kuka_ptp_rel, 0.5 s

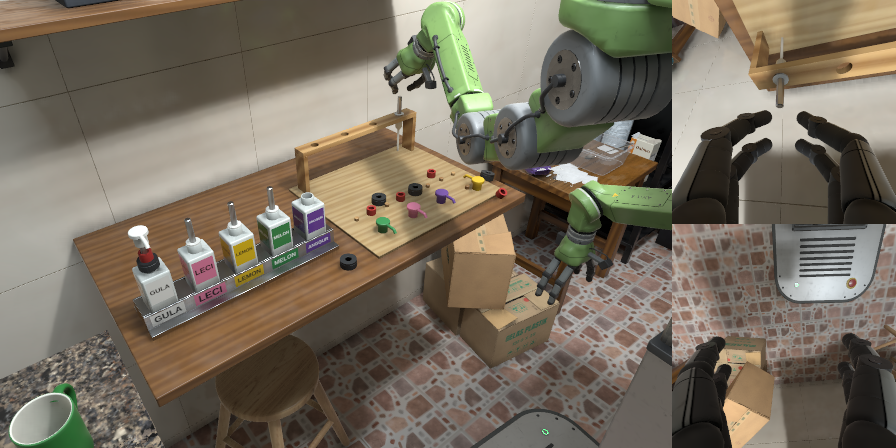R joints -3 -53 52 70 156 82 70, 252 -188 713, 0 0 -100, 0 100 0, 126, tips 18 -74 147, 18 74 147, -18 74 147, -18 -74 147. L joints -22 41 11 73 141 99 69, 749 -29 1132, 67 -11 -74, 17 99 0, 27, tips 18 21 147, 18 -21 147, -18 -22 147, -18 22 147. Torso joints 790. Base. Camera -244 773 1584, 70 -41 -58, -53 -85 -3

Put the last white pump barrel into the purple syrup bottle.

R: PTP_REL {A1 0.09, A2 0.01, A3 -0.01, A4 -0.02, A5 0.03, A6 -0.02, A7 -0.09}
L: PTP_REL {A1 -0.57, A2 2.17, A3 -1.75, A4 -3.20, A5 1.20, A6 -3.42, A7 2.16}
L: GRIP(27.2)
